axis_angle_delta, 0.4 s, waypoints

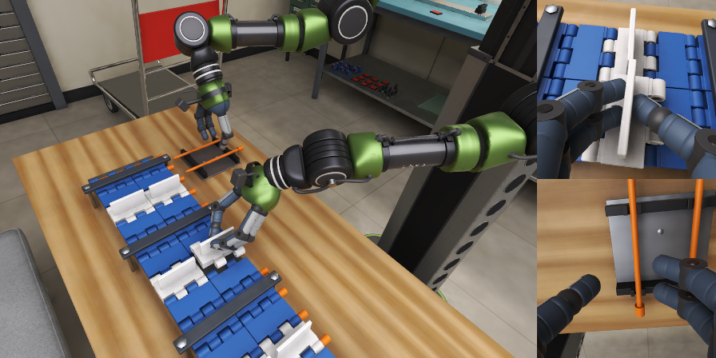R 564 -228 100, 0 0 -100, 28 -96 0, 39, tips 0 -29 145, 12 28 147, -12 28 147. L 649 64 102, 73 23 -64, 28 -96 -2, 1, tips 0 11 144, 12 -7 146, -12 -7 146. Base. Camera 742 414 581, -34 -65 -68, -91 40 7

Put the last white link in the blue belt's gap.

right position: 0.0 0.0 0.0; gripper: 4.0; thumb: 0.0 0.0 0.0; index: 0.0 0.1 0.0; middle: 0.0 0.1 0.0
left position: 0.1 0.1 -1.0; rotation: 0.72 0.14 0.68 3.1; gripper: 0.0; thumb: 0.0 -1.4 -0.7; index: 0.0 1.0 -0.5; middle: 0.0 1.1 -0.5
base: 0.0 0.0 0.0
